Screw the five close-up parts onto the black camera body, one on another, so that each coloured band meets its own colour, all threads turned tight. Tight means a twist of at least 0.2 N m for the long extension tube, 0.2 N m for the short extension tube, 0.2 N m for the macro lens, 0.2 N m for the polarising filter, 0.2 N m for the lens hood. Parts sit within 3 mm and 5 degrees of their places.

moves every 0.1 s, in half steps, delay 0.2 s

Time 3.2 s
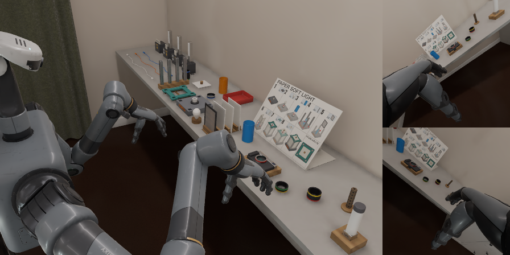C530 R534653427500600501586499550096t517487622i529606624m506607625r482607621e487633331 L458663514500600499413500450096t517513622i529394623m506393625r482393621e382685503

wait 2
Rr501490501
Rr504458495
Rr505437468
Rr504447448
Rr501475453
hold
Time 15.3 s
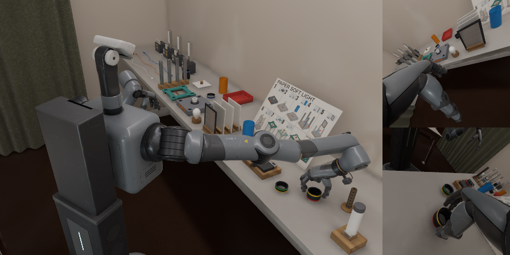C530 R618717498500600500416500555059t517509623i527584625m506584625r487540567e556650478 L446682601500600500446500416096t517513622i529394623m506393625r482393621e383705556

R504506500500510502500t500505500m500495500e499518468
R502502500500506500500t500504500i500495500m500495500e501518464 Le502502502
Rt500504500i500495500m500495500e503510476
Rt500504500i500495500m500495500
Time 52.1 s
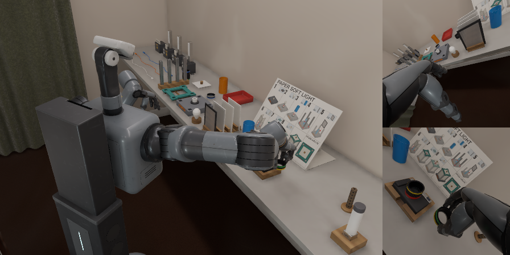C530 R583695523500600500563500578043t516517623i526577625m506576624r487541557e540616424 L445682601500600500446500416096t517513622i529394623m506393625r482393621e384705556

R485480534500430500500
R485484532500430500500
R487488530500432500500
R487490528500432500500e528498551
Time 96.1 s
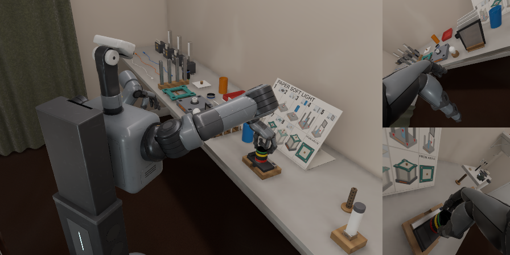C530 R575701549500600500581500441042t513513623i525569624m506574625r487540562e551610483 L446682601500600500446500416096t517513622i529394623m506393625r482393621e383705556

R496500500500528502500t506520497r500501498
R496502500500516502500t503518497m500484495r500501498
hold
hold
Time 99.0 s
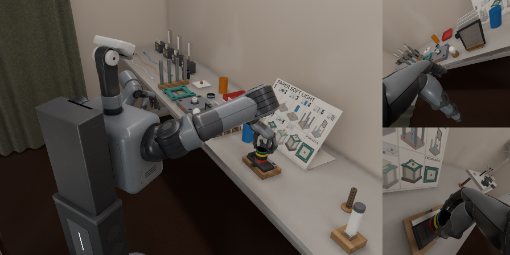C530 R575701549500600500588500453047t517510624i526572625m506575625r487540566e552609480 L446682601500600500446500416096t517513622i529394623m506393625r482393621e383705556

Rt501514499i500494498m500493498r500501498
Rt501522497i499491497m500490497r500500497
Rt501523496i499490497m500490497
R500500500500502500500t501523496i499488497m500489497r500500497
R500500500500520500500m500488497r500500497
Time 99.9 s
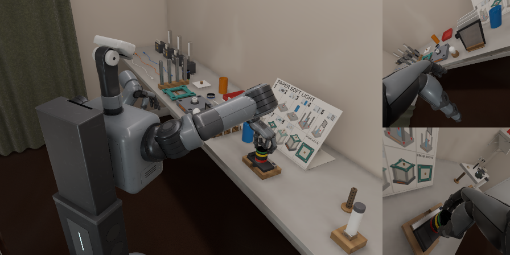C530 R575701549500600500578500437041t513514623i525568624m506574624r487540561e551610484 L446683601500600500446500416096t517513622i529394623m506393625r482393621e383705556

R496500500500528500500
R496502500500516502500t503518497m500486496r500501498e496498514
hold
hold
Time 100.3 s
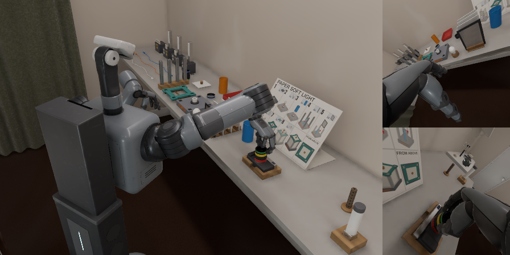C530 R576700549500600500560499420035t518518623i525564624m506574624r487541558e550612489 L446682601500600500446500416096t517513622i529394623m506393625r482393621e383705556

R494502500t498513497m500485496r500501499
Rt498510498i500497499m500488497
R494502500500494500500t499503500i500499500m500496500
R494502500502488500500t500499500i500501500m500501500r500499501
R494502500502488500500t500499500i500501500m500501500
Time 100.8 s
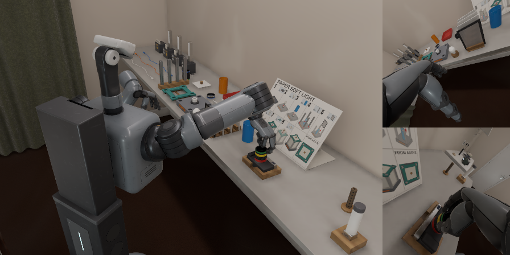C530 R576700549500600499560500420031t520521623i525563623m506574624r486542557e550611490 L446683601500600500446500416096t517513622i529394623m506393625r482393621e383705556

R496500500500490500500t499498500i500502500m500502500
R496486500t498497500i500502500m500502500
R498466500500496500500t498494500i501508500m500505500r500500501
R498440498500494500500t497487500i502519501m500512500r500499505
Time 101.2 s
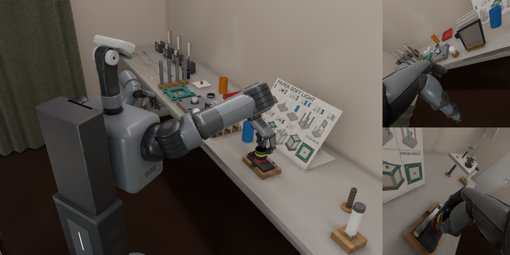C530 R575700550500600500566500425036t521519623i525566624m506577625r487541558e550610488 L446683601500600500446500416096t517513622i529394623m506393625r482393621e383705556

R498420498500490502500t497484500i502524501m500515500r500499505
R498404498500482502500t498489500i502517501m500511500r500499506
R500398498500474500500m500504500r500500505e491462458
R500406498500472500500t499499500e489466460
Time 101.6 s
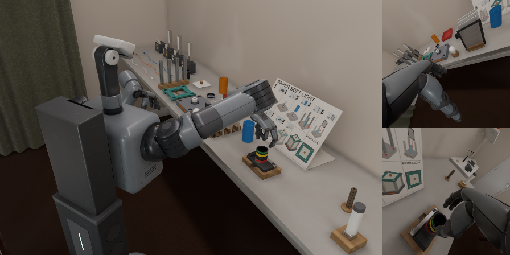C530 R575685550500600500570500429067t518505624i527587625m506590625r487540562e550604481 L445682601500600500446500416096t517513622i529394623m506393625r482393621e383705556

R498422500500472500500
R500446500500478500500
R500464500500484500500
R500484500
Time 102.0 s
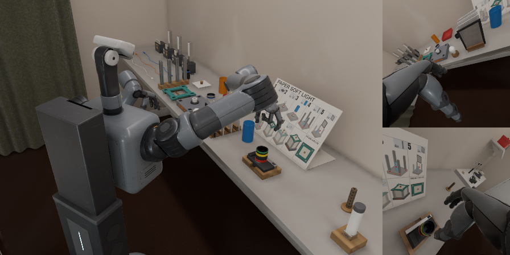C530 R575666550500600500584500445072t517502624i528591625m506592625r487540566e548599473 L445682601500600500446500416096t517513622i529394623m506393625r482393621e383705556

R500494500
hold
hold
hold
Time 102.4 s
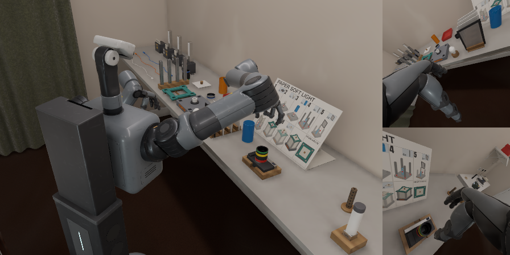C530 R575663550500600500586500449072t517502624i528591625m506591625r487540566e548599472 L446682601500600500446500416096t517513622i529394623m506393625r482393621e383705556

B502500504
B504500511
B507500521
R500502504 B511500529
L498500504 B514500537
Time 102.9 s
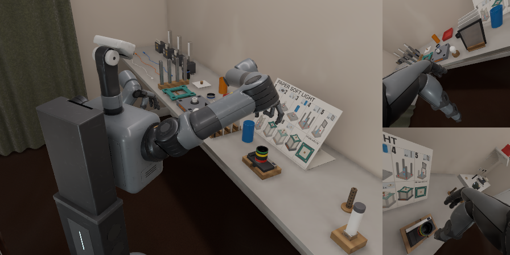C530 R574663553500600501587501451072t517503624i528591625m506591625r487540566e549599477 L444682602500600500448500415096t517513622i529394623m506393625r482393621e382705556

R500500504498498500500 B516501543
R498500502 L498500500 B519501550
B521501555
R498500504 L498502502 B523501560
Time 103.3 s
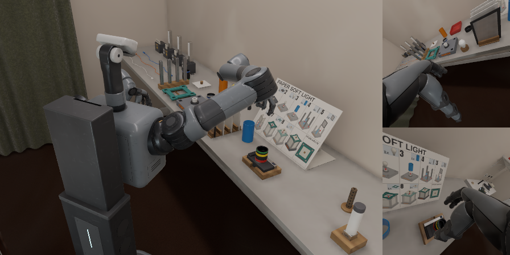C530 R567663576500600500593500463072t517503624i528591625m506591625r487540566e551599500 L432682609500600500459500409096t517513622i529394623m506393625r482393621e375705556

B525502565
B527502571
B528502573
B529502575
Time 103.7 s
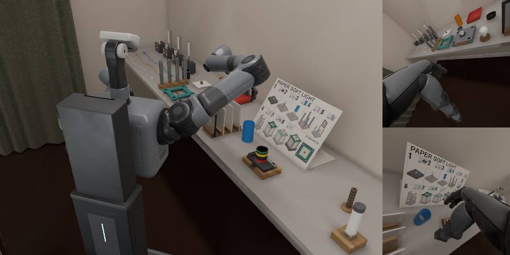C530 R550663611500600500598500481072t517503624i528591625m506591625r487540566e549599534 L410682617500600500477500403096t517513622i529394623m506393625r482393621e365705553

L498500498 B530502578
B531503581
B531503582
B531503580
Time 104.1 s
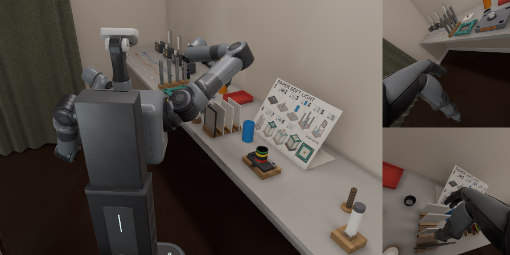C530 R520663648500600500600500505072t517503624i528591625m506591625r487540566e537599574 L383682620500600500501500400096t517513622i529394623m506393625r482393621e354705548

B530502576
B529502576
B528502574
B527502571
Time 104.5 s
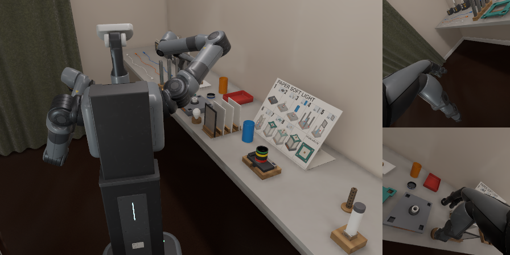C530 R485663676500600499596500527072t517503624i528591625m506591625r487540566e522599602 L358683618501600500523500403096t517513622i529394623m506393625r482393621e347705542

B526502567
B523502561
B522502556
B519502550
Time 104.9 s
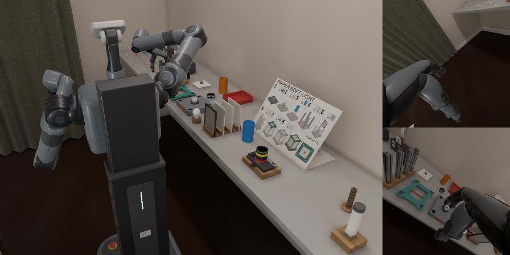C530 R445663694500600499588500548072t517503624i528591625m506591625r487540566e497599631 L334683610501600500544500410096t517513622i529394623m506393625r482393621e340705534

L502498500 B517501543
B514501535
R504498498 B511501529
L502500500 B508501523
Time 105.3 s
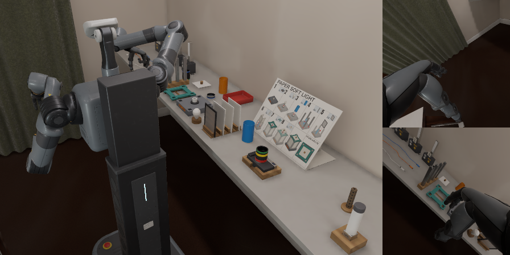C530 R412663703500600500579500562072t517503624i528591625m506591625r487540566e472599650 L317683601501600500558500419096t517513622i529394623m506393625r482393621e335705526

R504498498 B505501515
R504500500 L502498500
R504500500 B504501499
B510501494
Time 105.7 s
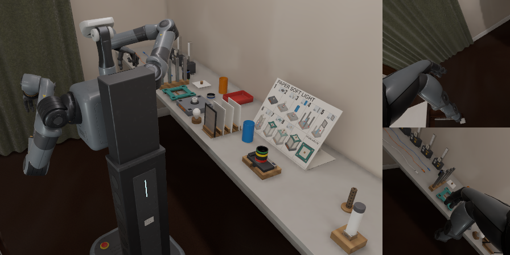C530 R401663704500600500575500566072t517503624i528591625m506591625r487540566e466599654 L311683597501600500563500422096t517513622i529394623m506393625r482393621e334705524

B519501486
B527500477
R498504506500502500500 L496504506 B535500469
B542499463
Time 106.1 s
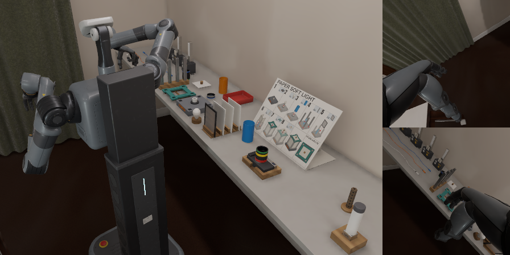C530 R400663708500600500576500565072t517503624i528591625m506591625r487540566e464599659 L309682603500600500562500421096t517513622i529394623m506393625r482393621e329705532

L502500504 B548498459
B554498454
B559497453
B563496451
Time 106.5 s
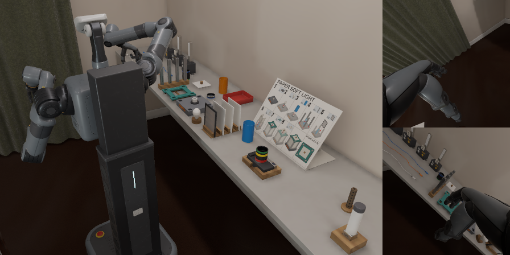C530 R405663725500600500582500557072t517503624i528591625m506591625r487540566e463599671 L304682629500600500554500416096t517513622i529394623m506393625r482393621e316705559

B566496449
B569496449
R502500500 B570495449
B569495450
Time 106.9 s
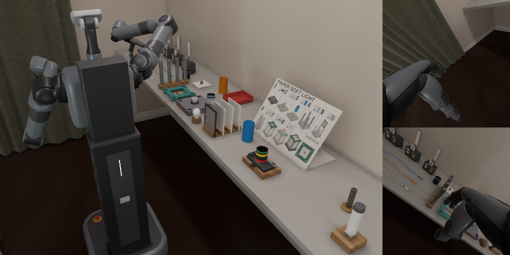C530 R414663749500600500589500545072t517503624i528591625m506591625r487540566e464599687 L300682668501600500542500409096t517513622i529394623m506393625r482393621e303705597

B569495453
B567496456
B564496459
B560496461
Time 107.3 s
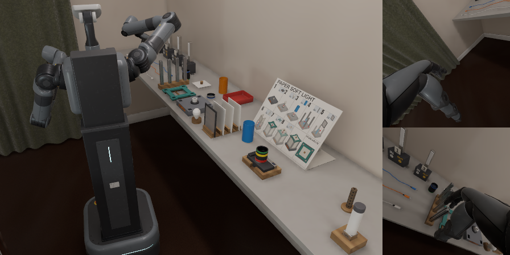C530 R427663771500600500595500532072t517503624i528591625m506591625r487540566e468599699 L303683706501600500529500404096t517513622i529394623m506393625r482393621e296705630

B556497464
B550497469
B544498473
R498498498 B537498477
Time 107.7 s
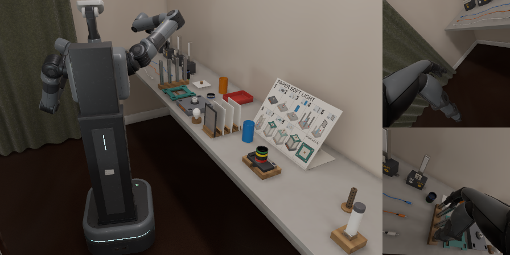C530 R442663792500600500598500518072t517503624i528591625m506591625r487540566e473599717 L311683746501600500515500401096t517513622i529394623m506393625r482393621e293705675

B530498482
R498498498 L498498496 B521498487
B513499494
B506499499
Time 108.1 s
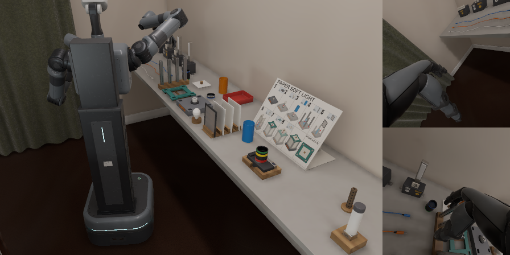C530 R451663803500600500599500511072t517503624i528591625m506591625r487540566e476599724 L317683767500600499507499400096t517513622i529394623m506393625r482393621e294705694

hold
hold
hold
hold
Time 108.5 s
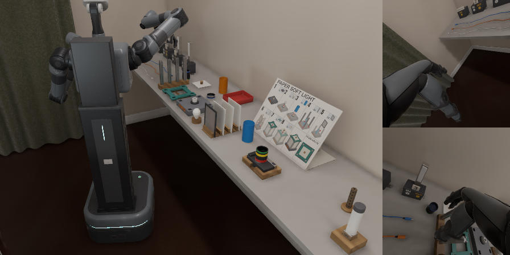C530 R451663805500600500599500511072t517503624i528591625m506591625r487540566e476599726 L317682769501600500507500400096t517513622i529394623m506393625r482393621e293705696

hold
hold
hold
hold
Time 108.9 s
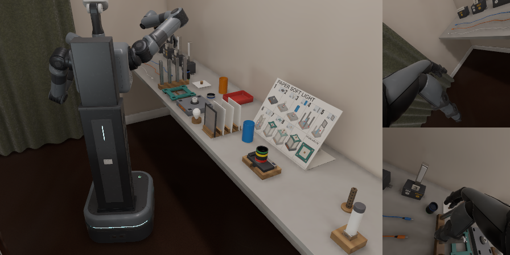C530 R452663805500600500599500510072t517503624i528591625m506591625r487540566e476599726 L317683769500600500507500400096t517513622i529394623m506393625r482393621e294705696

hold
R500488500500488500500 B500500500
R502472500500476500500
R506456498500462500500
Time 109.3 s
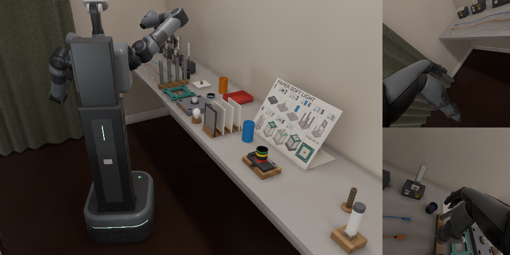C530 R452663804500600500599500511072t517503624i528591625m506591625r487540566e477599725 L317682769500600500507500400096t517513622i529394623m506393625r482393621e294705696

R512446498500452500500
R520436503500442500500
R528434505500436500500
R536436505502434500500
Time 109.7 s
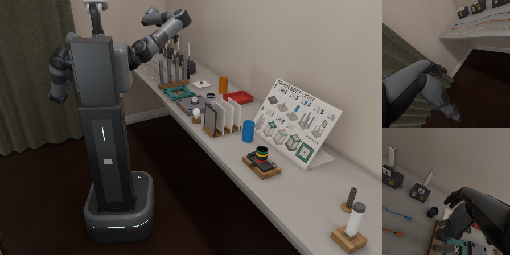C530 R454652805500600500591500542072t517503624i528591625m506591625r487540566e484600716 L317682769501600500507500400096t517513622i529394623m506393625r482393621e294705696

R544442505502434500500
R556458508500434500500
R564480510500434500500
R562512512500434500500
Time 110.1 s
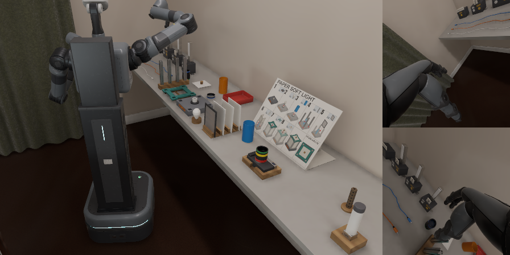C530 R461640806500600500564500577072t517503624i528591625m506591625r487540566e490603707 L317682769501600500507500400096t517513622i529394623m506393625r482393621e294705696

R554540510500434500500
R542556507502434500500
R532564507502434500500
R524570505502434498500
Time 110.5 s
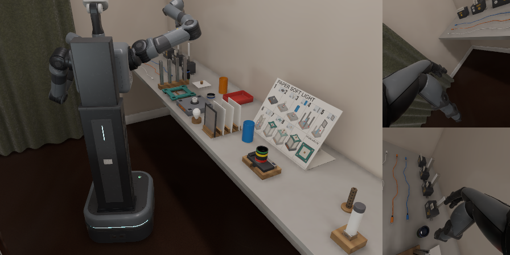C530 R474641808500600499519501598072t517503624i528591625m506591625r487540566e495609698 L317682769501600500507500400096t517513622i529394623m506393625r482393621e294705696

R518572505502434498500
R514572502502434500500e491490526
R512572502502434500500e487488540
R510570502502434498500
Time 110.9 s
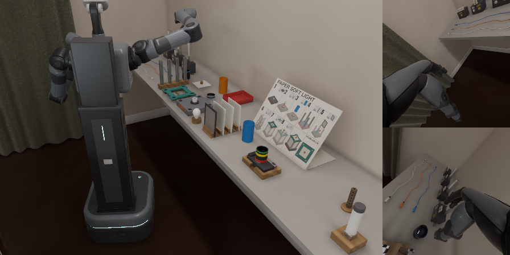C530 R479657809500600500469500595072t517503624i528591625m506591625r487540566e496612698 L317682769501600500507500400096t517513622i529394623m506393625r482393621e294705696

R506576502500432498500
R504572504502432500500
R502572504502434500500
R502574502502434498500
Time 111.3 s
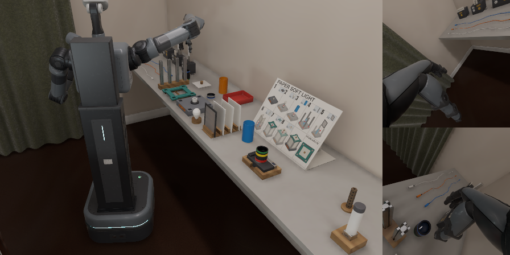C530 R482675810500600500423500563072t517503624i528591625m506591625r487540566e491612713 L317682769500600500507500400096t517513622i529394623m506393625r482393621e294705696

R502572502502434498500e472558573
R500564500500442500500e474566561
R500556498500452498500e478560549
R502540500500466498500e479546535
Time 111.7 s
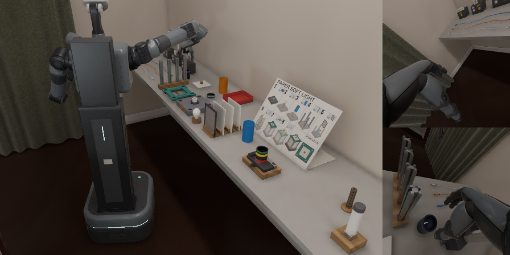C530 R483689810500600501403500524072t517503624i528591625m506591625r487540566e486619726 L317682769500600500507500400096t517513622i529394623m506393625r482393621e294705696

R502526498500478498500
R500512498500488500500
hold
R500500500
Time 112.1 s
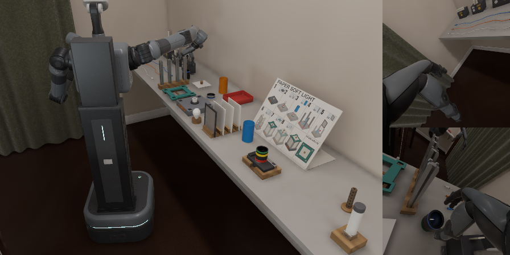C530 R483699810500600500400500495072t517503624i528591625m506591625r487540566e481630735 L317682769500600500507500400096t517513622i529394623m506393625r482393621e294705696

hold
R500502500t500503500m500498500
R500514496t500504500i500497500m500495500
R498528490t500504500
R498538492
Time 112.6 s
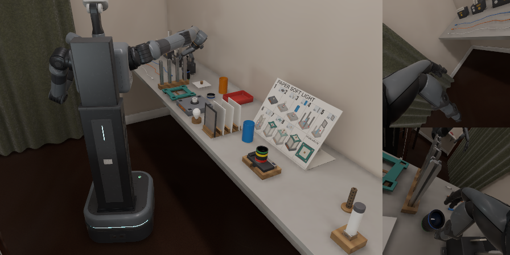C530 R483700810500600500400500494071t517504624i528591625m506591625r487540566e481630735 L317682769500600500507500400096t517513622i529394623m506393625r482393621e294705696

R500540498t500501500i500502500
R500532500t500506500i500499500m500497499r500500499
R498520500t500501500i500500499m500500499r500500501
R498508500500500498500t500502500i500500499m500499500r500500501e504510498
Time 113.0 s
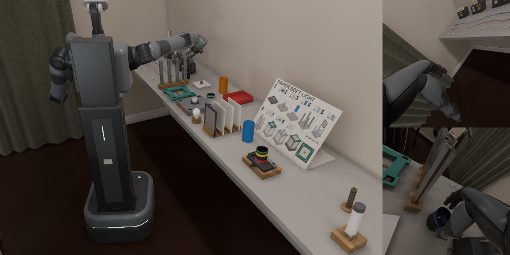C530 R483709808499600500400499494064t517507624i527589625m506586625r487540566e482634735 L317682769500600500507500400096t517513622i529394623m506393625r482393621e294705696

R500500500t500498500i500498500m500502501r500500501
Rt500498500m500501500
hold
R500500500t500503500i500498500m500497500
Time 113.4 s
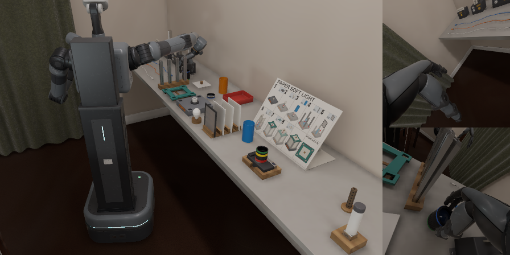C530 R483710808500600500400500494062t517509624i527588625m506586625r487540567e482635734 L317682769500600500507500400096t517513622i529394623m506393625r482393621e294705696

R500502500t500505500i500496500m500495500
R500504500i500496500
Rt500504500i500496500m500495500
R500502500t500504500i500495500m500495500
Rt500504500i500495500m500499500
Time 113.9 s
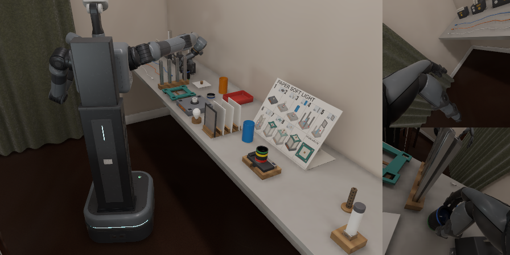C530 R483711808500600500400500494054t517512624i527583625m506582625r487540567e482636734 L317682769500600500507500400096t517513622i529394623m506393625r482393621e294705696

Rt500499500i500495500m500501500
Rt500503500i500499500m500498500
Rt500511499i500496500m500493499r500500497
Rt501520497i499492499m500490498
R500498500t501520497i499491499r500500497
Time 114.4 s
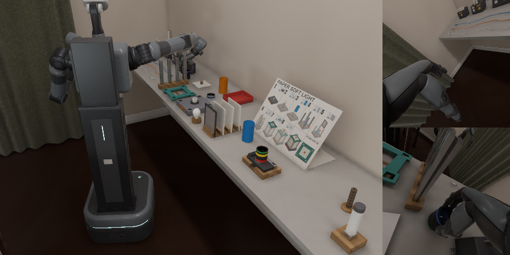C530 R483711808500600500400500494051t517513624i527580625m506581625r487540567e482636734 L317682769501600500507500400096t517513622i529394623m506393625r482393621e294705696

R500488498t502521496i499489498m500489497r500500497
R498472498r500500497
R498448500r500500497
R498426498m500489498r500500497
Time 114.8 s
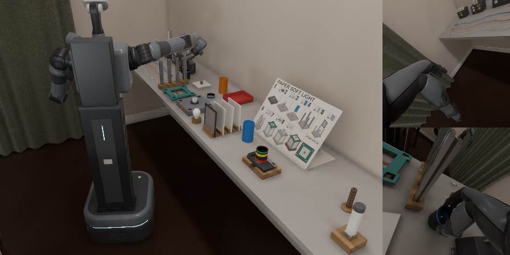C530 R483709808500600500400500494048t517515623i526578625m506579624r487540563e483634733 L317683769500600500507500400096t517513622i529394623m506393625r482393621e294705696

R500404498
R500390498r500501497e502454488
R498382498500500502500e498454492
R498382498e494458494
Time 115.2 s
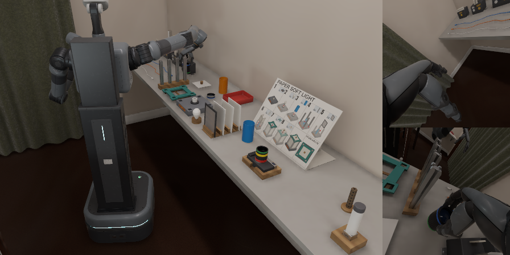C530 R483692808501600500400501495048t517515623i526578625m506579625r487540559e484626730 L317682769500600500507500400096t517513622i529394623m506393625r482393621e294705696

R500384498r500501499
R500388496
R498400496
R498416498
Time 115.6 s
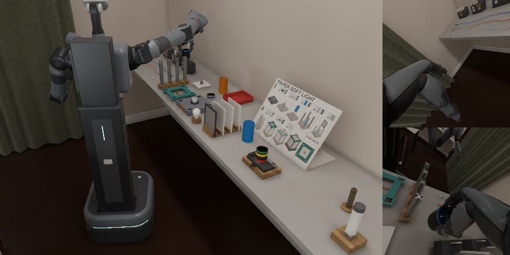C530 R483669808500600500400500495048t517515623i526578625m506579625r487542558e483620729 L317682769500600500507500400096t517513622i529394623m506393625r482393621e294705696

R498438500
R498460500
R500478500
hold
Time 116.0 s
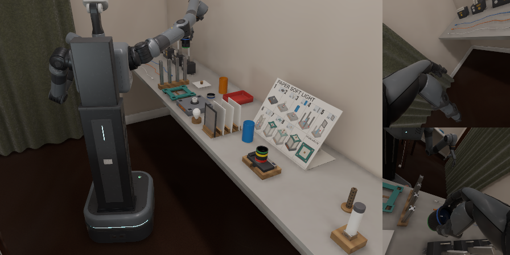C530 R482650808500600500400500495048t517515623i526578625m506579625r487542557e480614732 L317683769500600500507500400096t517513622i529394623m506393625r482393621e294705696

hold
hold
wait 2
R498498498
hold
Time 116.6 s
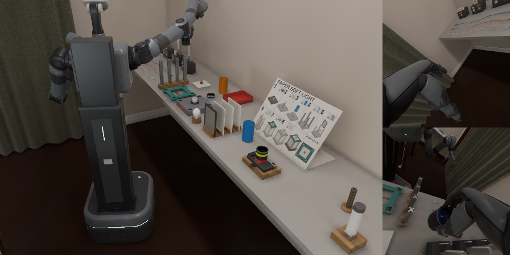C530 R483648808500600500400500495048t517515623i526578625m506579625r487542557e479614732 L317682769500600500507500400096t517513622i529394623m506393625r482393621e294705696

hold
hold
B499500503
B494500510
R498498498 B488500521
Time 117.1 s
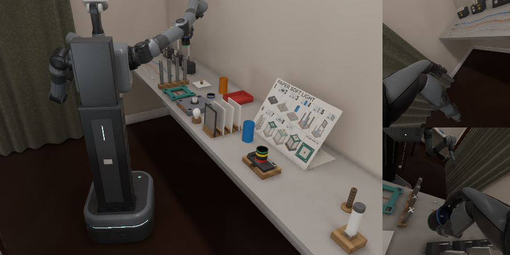C530 R482648808500600500400500495048t517515623i526578625m506579625r487542557e479614732 L317682769500600500507500400096t517513622i529394623m506393625r482393621e294705696

R496496496500498500500 B482499533
R494494496 L496498494 B476499543
B470499551
B466498557
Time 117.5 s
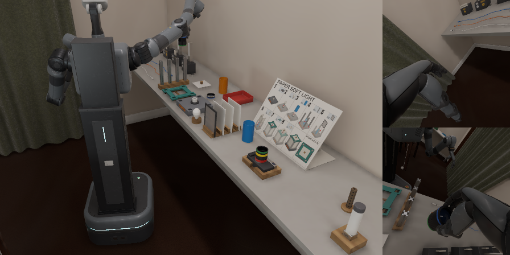C530 R471649810500600500401500486048t517515623i526578625m506579625r487542557e472614734 L310682758500600500514500401096t517513622i529394623m506393625r482393621e291705680

R500496496 L500498496 B463498565
B460497570
B458497574
R498496498 B457497576
